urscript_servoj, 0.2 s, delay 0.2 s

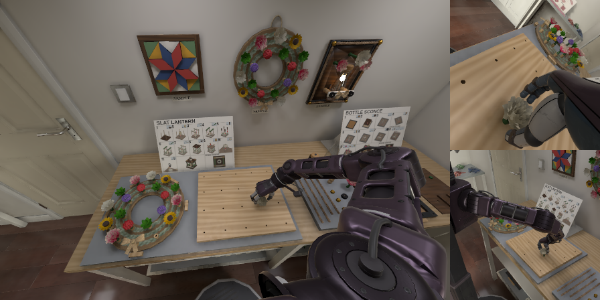R joints 67 76 -113 90 140 -37 -102, 352 -331 80, 0 0 -100, 26 97 0, 50, tips 13 9 104, 20 71 106, 5 71 105, -8 34 56, -18 33 50. Torso joints 785. Base. Head -26 44. Camera 125 -40 710, 65 -31 -70, -44 -90 0
servoj([1.1712, 1.3302, -1.9760, 1.5701, 2.4368, -0.6434, -1.7782])
rq_move(97)
set_thumb([0.013, 0.009, 0.104])
set_index([0.020, 0.071, 0.106])
set_middle([0.005, 0.071, 0.105])
set_ring([-0.008, 0.034, 0.056])
set_little([-0.018, 0.033, 0.050])
set_torso([0.785])
set_base([0.000, 0.000, 0.0000])
set_head([-0.4521, 0.7682])

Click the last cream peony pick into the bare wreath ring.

servoj([1.1692, 1.3292, -1.9757, 1.5701, 2.4360, -0.6398, -1.7788])
rq_move(148)
set_thumb([0.013, 0.014, 0.105])
set_index([0.020, 0.069, 0.106])
set_middle([0.005, 0.068, 0.105])
set_ring([-0.009, 0.034, 0.056])
set_base([0.000, 0.000, 0.0002])
